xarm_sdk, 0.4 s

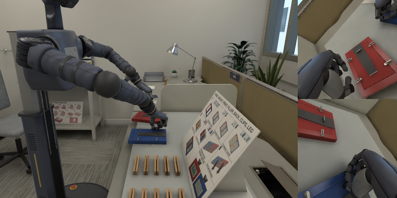R 526 51 48, 0 0 -100, 73 68 0, 0, tips 15 38 105, 19 54 107, 7 43 70, -10 41 62, -22 39 57. L 428 306 118, 0 0 -100, -98 20 0, 6, tips 18 -32 106, 18 -62 108, 6 -44 74, -10 -40 66, -22 -39 60. Base. Camera 600 -990 541, -11 95 -29, 99 11 -1
right.set_servo_cartesian([525.7, 51.2, 48.1, -180.0, 0.1, 132.8])
right.set_gripper_position(0)
right.move_thumb(15.3, 37.9, 105.3)
right.move_index(19.0, 53.7, 106.9)
right.move_middle(6.7, 43.2, 70.2)
right.move_ring(-9.5, 41.0, 62.3)
right.move_little(-21.6, 39.2, 56.8)
left.set_servo_cartesian([427.9, 305.6, 118.0, -180.0, 0.3, -101.5])
left.set_gripper_position(53)
left.move_thumb(17.6, -31.9, 106.0)
left.move_index(18.0, -61.7, 107.6)
left.move_middle(6.4, -43.9, 74.3)
left.move_ring(-9.8, -40.1, 65.8)
left.move_little(-21.6, -39.1, 59.6)
base.move(0.0, 0.0, 0.0)

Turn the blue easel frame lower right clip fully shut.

right.set_servo_cartesian([520.3, 47.7, 40.1, -180.1, 0.2, 90.3])
right.move_thumb(19.8, 46.8, 101.4)
right.move_index(20.9, 44.9, 103.1)
right.move_middle(6.7, 44.2, 69.0)
right.move_ring(-10.5, 41.1, 61.1)
right.move_little(-20.6, 40.2, 55.9)
left.set_servo_cartesian([428.6, 306.2, 117.7, -180.0, 0.3, -101.5])
left.move_thumb(17.2, -31.9, 106.1)
left.move_index(18.1, -61.4, 107.6)
left.move_middle(6.4, -43.4, 73.9)
left.move_ring(-9.9, -40.2, 65.7)
left.move_little(-21.0, -39.3, 59.6)
base.move(-0.1, 0.0, 0.0)
